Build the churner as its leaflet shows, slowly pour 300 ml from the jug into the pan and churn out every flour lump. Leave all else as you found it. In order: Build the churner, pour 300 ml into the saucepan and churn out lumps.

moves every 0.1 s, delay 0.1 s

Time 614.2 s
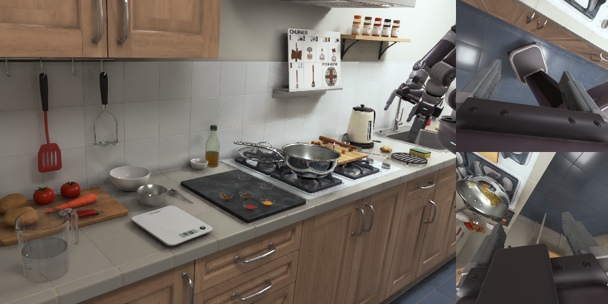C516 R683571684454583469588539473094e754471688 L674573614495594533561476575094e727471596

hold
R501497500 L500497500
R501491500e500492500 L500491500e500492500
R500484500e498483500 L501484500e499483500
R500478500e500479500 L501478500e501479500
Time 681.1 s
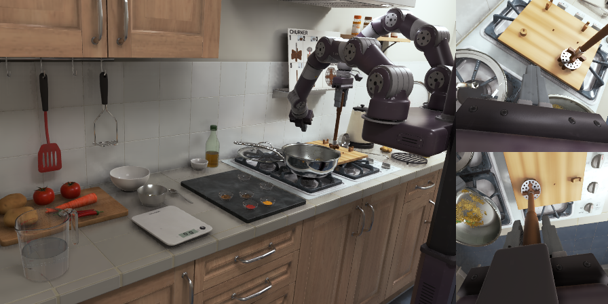C516 R631571717500600500568500573032e662476667 L592597708533567566590500456000e591506627

R500499499499447500500e500505500 Le499501501
R501499499499448500500
R501499498500447500500
R500498498500447501500
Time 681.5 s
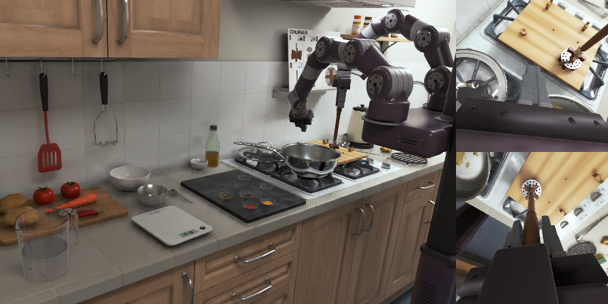C516 R631571717500600500494500600032e663477667 L592597708533567566590500456000e591506627

R500499498500448501500
R501499498500448500500
R500499498500447500500
R500499499500447500500
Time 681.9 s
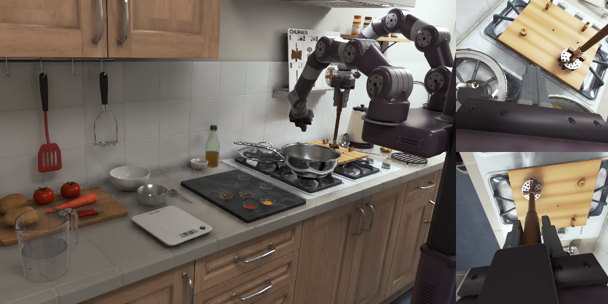C516 R631571717500600500424500565032e663477666 L592597708533567567590500456000e591506627

R500499499500448500500
R500499499499450500500
R501499498499461500500
R501499498500474501500
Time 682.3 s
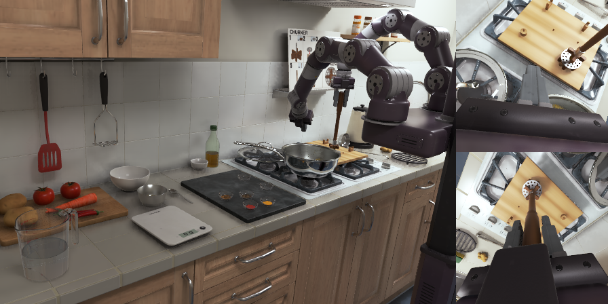C516 R631571717501600500400501491032e662477667 L592597708533567566590500456000e591506627

R500499499500487501500
R500499499500496500500
hold
R500499498500500500485
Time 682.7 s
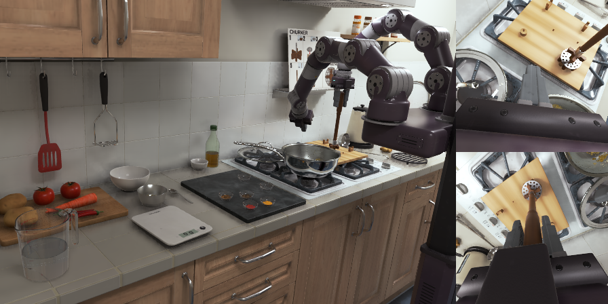C516 R631571717500600500406500467032e663477667 L592597708533567567590500456000e591506627

hold
hold
hold
R501499498501501500491
hold
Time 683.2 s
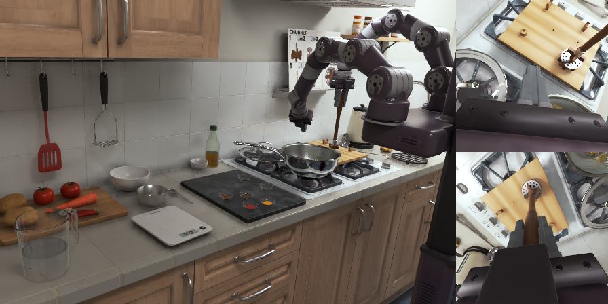C516 R631571717500600500406500467023e663477667 L592597708533567566590500456000e591506627

hold
hold
R500499499500522499500
R500499499500545499500
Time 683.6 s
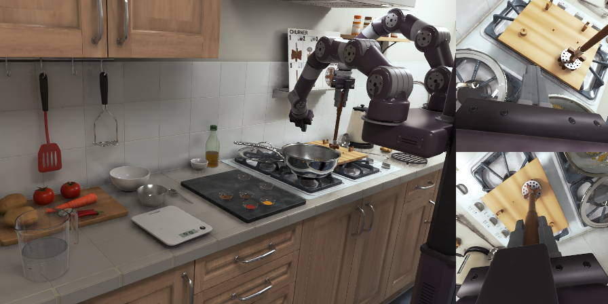C516 R631571717500600500405500467023e663477666 L592597708533567567590500456000e591506627

R501499499501552499500
R501499498501552499500
R501499498501553499500
R501499499501552499500
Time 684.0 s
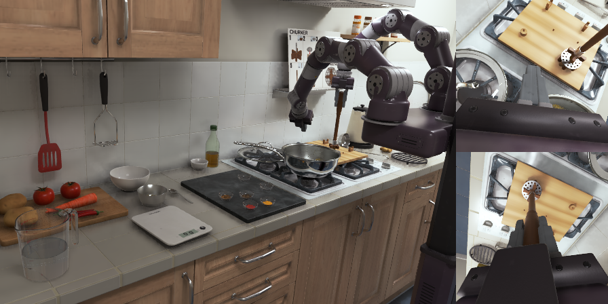C516 R631571717500600500408500540023e663477667 L592597708533567567590500456000e591506627

R501499499501553499500
R501499499501552499500
R501499499501553498500
R501499499500553498500
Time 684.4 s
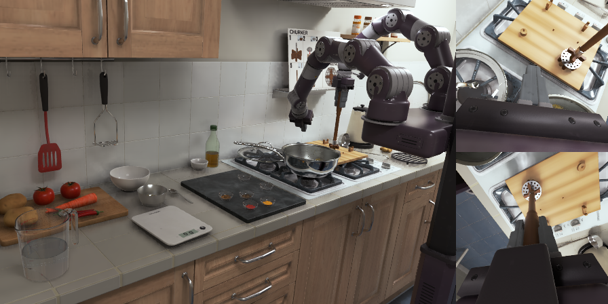C516 R631571717499600500465500594023e663476666 L592597708533567567590500456000e591506627

R501499499500552499500
R501499498500553499500
R501499498500553499500
R501499498500553499500
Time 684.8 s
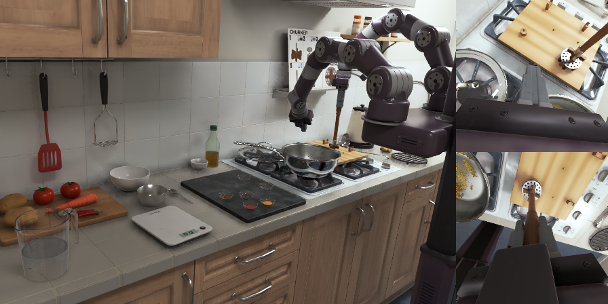C516 R631571717499600500543500590023e663476666 L592597708533567566590500456000e591506627

R501499498500552499500
R501499498500553499500
R501499498500553499500
R501499498500553499500
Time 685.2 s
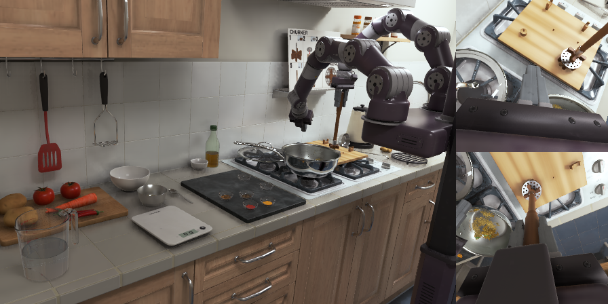C516 R631571717499600501595500531023e663476666 L592597708533567566590500456000e591506627

R501499499500552499500
R501499499500553499500
R501499498500553499500
R501499498500553499500
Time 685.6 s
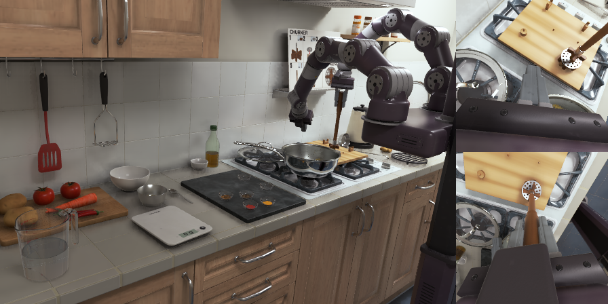C516 R631571717500600500588500452023e663477666 L592597708533567566590500456000e591506627

R501499498500552499500
R501499498500553499500
R501499498500553499500
R501499498500553499500
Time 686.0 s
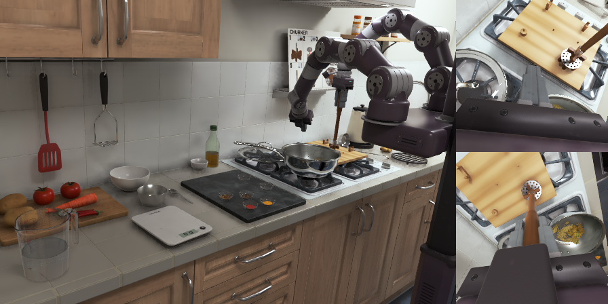C516 R631571717500600500525500403023e663477667 L592597708533567566590500456000e591506627

R501499498500552499500
R501499498500549499500
R501499498500539499500
R501499498500526499510
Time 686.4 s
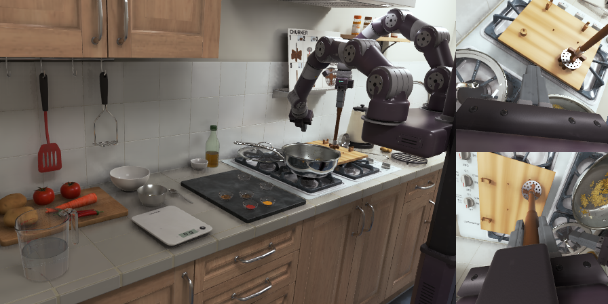C516 R631571717500600500449500414023e663477667 L592597708533567566590500456000e591506627

R500499498500513499509
R500499498500500500500
R500499499500477500500
R500499499500457500500
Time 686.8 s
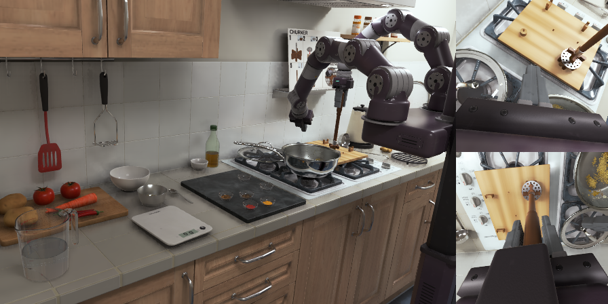C516 R631571717500600500431500428032e662477667 L592597708533567566590500456000e591506627

R500499498500449500500
R501499498500448500500
R501498498500447500500
R500498499499448501500
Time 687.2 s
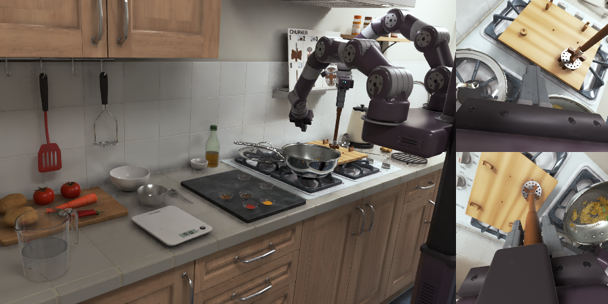C516 R631571717500600500497500400032e662477667 L592597708533567566590500456000e591506627

R500499499499447501500
R501499499500447500500
R501499498500447500500
R500499498499448500500
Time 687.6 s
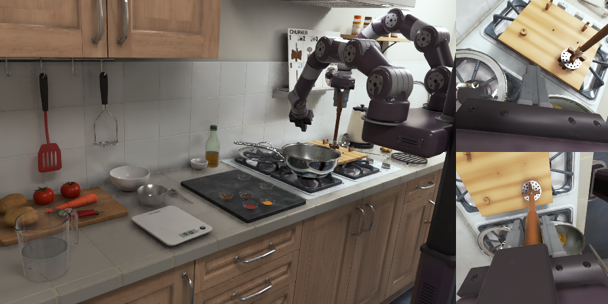C516 R631571717500600500570500428032e663476667 L592597708533567566590500456000e591506627

R500499498499448500500
R500499498500448500500
R500499498500447500500
R500499499499447500500
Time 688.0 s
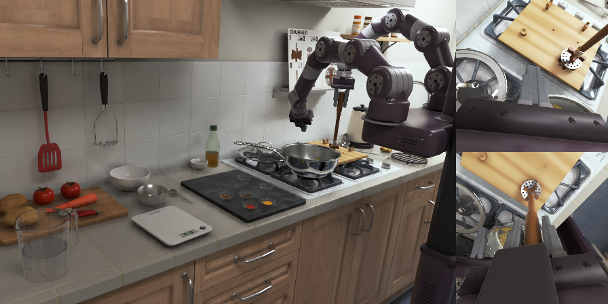C516 R631571717500600500600500501032e662476667 L592597708533567566590500456000e591506627

R501499499499447500500
R501499499500448500500
R500499498500448501500
R500499498499447500500
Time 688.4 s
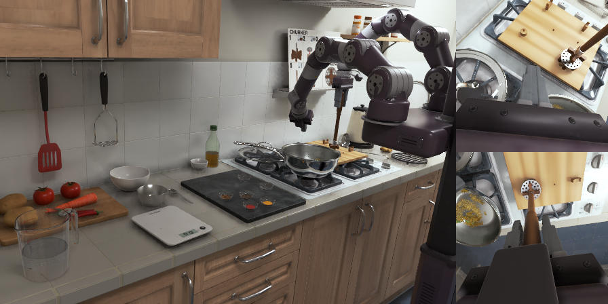C516 R631571717500600500568500573032e662477667 L592597708533567566590500456000e591506627

R501499498500447500500
R500499498500448500500
R500499499500447500500
R500499499500447500500
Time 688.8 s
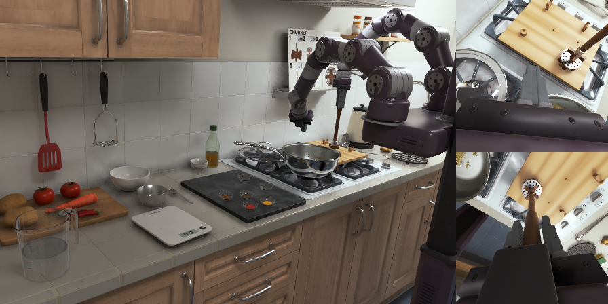C516 R631571717500600500484500599032e662477667 L592597708533567566590500456000e591506627

R501499499499447501500
R501499498499447501500
R500499498500448500500
R500498498500448500500
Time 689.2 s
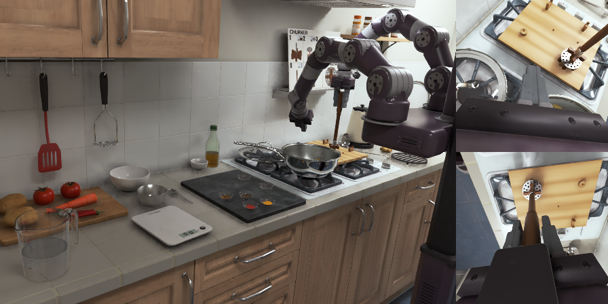C516 R631571717500600500417500556032e662477667 L592597708533567566590500456000e591506627

R500498498500448500500
R500499499500449501500
R500499499500461501500
R501499499500474500500
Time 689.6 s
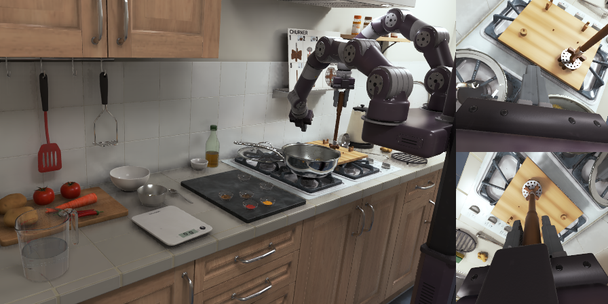C516 R631571717500600500400500491032e662476667 L592597708533567567590500456000e591506627

R501499498500487500500
R500499498
hold
R500499498500501500483
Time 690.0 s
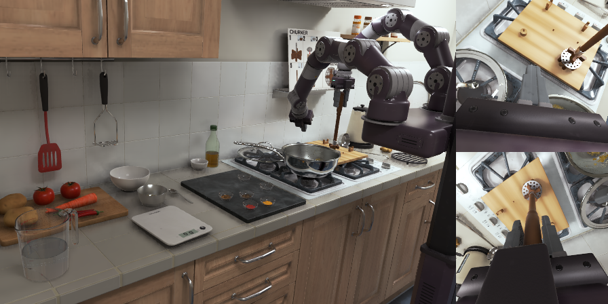C516 R631571717500600500406500466032e662476667 L592597708533567566590500456000e591506627

hold
hold
hold
hold
R501499499500500500490
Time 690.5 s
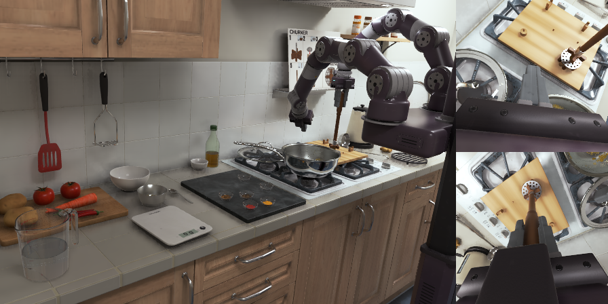C516 R631571717500600500406500467023e662476667 L592597708533567566590500456000e591506627

hold
hold
R500499498
R500499498500504499500
R500499499501522499500
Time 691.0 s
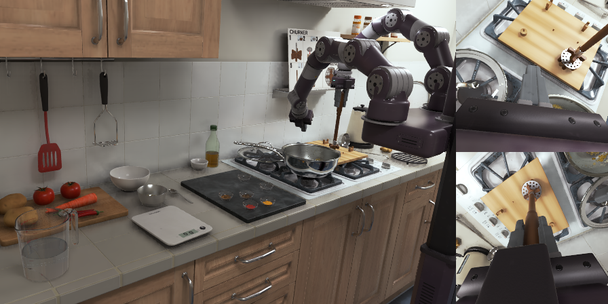C516 R631571717500600500406500467023e663476667 L592597708533567567590500456000e591506627

R501499499501542499500
R501499499501551499500
R501499499501552499500
R501499499501552499500
